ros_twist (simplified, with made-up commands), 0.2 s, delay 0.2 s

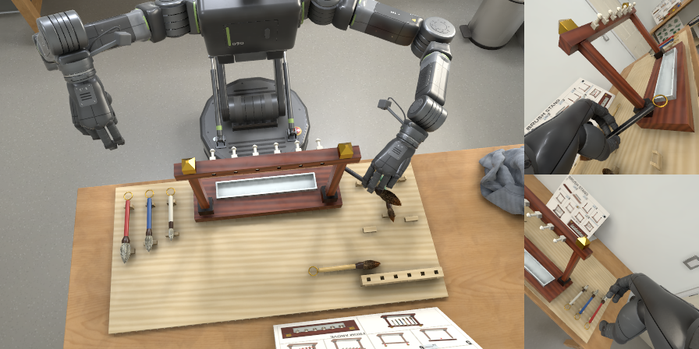R 521 -330 324, -1 0 -100, 99 17 -1, 40, tips 15 19 124, 24 75 125, 6 74 125, -10 40 66, -21 39 59. L 623 270 106, 33 -25 -91, -59 70 -40, 7, tips 16 -37 123, 22 -59 124, 4 -59 122, -10 -40 66, -22 -39 60. Base. Camera 1005 -44 1090, -41 3 -91, 10 99 -2

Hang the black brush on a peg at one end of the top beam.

right_twist: {linear: {x: 0.000, y: 0.000, z: 0.000}, angular: {x: 0.00, y: 0.00, z: 0.00}}
right_gripper: {position: 0.040}
right_thumb: {thumb_x: 0.000, thumb_y: 0.000, thumb_z: 0.000}
right_index: {index_x: 0.000, index_y: 0.000, index_z: 0.000}
right_middle: {middle_x: 0.000, middle_y: 0.000, middle_z: 0.000}
right_ring: {ring_x: 0.000, ring_y: 0.000, ring_z: 0.000}
right_little: {little_x: 0.000, little_y: 0.000, little_z: 0.000}
left_twist: {linear: {x: -0.061, y: -0.047, z: 0.067}, angular: {x: -0.96, y: -0.33, z: 0.37}}
left_gripper: {position: 0.000}
left_thumb: {thumb_x: 0.000, thumb_y: 0.000, thumb_z: 0.000}
left_index: {index_x: 0.000, index_y: 0.000, index_z: 0.000}
left_middle: {middle_x: 0.000, middle_y: 0.000, middle_z: 0.000}
left_ring: {ring_x: 0.000, ring_y: 0.000, ring_z: 0.000}
left_little: {little_x: 0.000, little_y: 0.000, little_z: 0.000}
cmd_vel: {linear: {x: 0.000, y: 0.000}, angular: {z: 0.00}}
